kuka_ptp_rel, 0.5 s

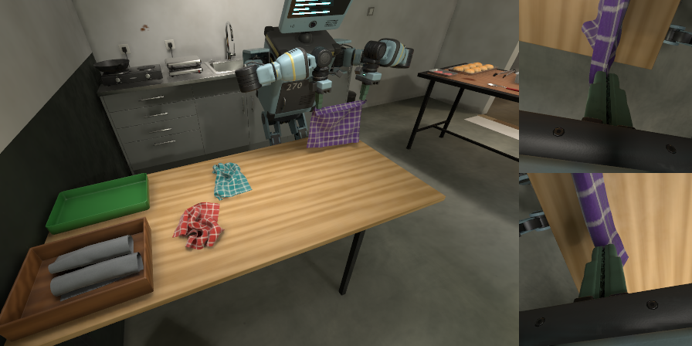R joints 121 31 -79 112 -80 98 -8, 429 -94 250, 1 5 -100, 100 0 1, 2. L joints 117 41 -74 116 -80 101 -13, 426 155 249, -1 -6 -100, -100 0 1, 2. Torso joints 424. Base. Camera 1365 -726 681, -76 27 -59, 36 93 -4

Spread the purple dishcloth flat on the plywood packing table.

R: PTP_REL {A1 2.47, A2 1.18, A3 0.99, A4 7.93, A5 4.11, A6 -0.53, A7 7.33}
R: GRIP(3.8)
L: PTP_REL {A1 1.80, A2 1.92, A3 1.77, A4 8.15, A5 4.54, A6 0.12, A7 7.04}
L: GRIP(0.2)
